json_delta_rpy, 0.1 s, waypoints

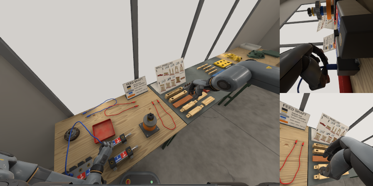R 501 -309 351, 0 0 -100, 100 0 0, 27, tips 17 25 124, 25 68 124, 6 69 125, -15 69 121. L 320 230 76, 74 47 -48, -65 69 -33, 0, tips 15 -38 105, 25 -56 107, 6 -45 64, -14 -42 56. Base. Camera 129 -2 748, 70 0 -71, 0 -100 0

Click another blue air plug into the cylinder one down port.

{"right": {"position": {"x": 1.5, "y": 1.4, "z": 0.3}, "rotation": {"roll": 0.1, "pitch": 0.1, "yaw": 0.0}, "thumb": {"thumb_x": 0.3, "thumb_y": 0.1, "thumb_z": -0.7}, "index": {"index_x": -0.2, "index_y": 0.2, "index_z": 0.0}, "middle": {"middle_x": 0.0, "middle_y": 0.0, "middle_z": 0.2}, "ring": {"ring_x": -0.4, "ring_y": 0.3, "ring_z": 0.1}}, "left": {"position": {"x": -2.1, "y": 2.6, "z": -8.8}, "rotation": {"roll": 1.1, "pitch": 0.5, "yaw": -0.2}, "thumb": {"thumb_x": 3.8, "thumb_y": -7.8, "thumb_z": -3.1}, "index": {"index_x": -1.1, "index_y": 10.8, "index_z": -5.2}, "middle": {"middle_x": 0.0, "middle_y": -0.1, "middle_z": 0.0}, "ring": {"ring_x": 0.1, "ring_y": 0.0, "ring_z": -0.3}}}
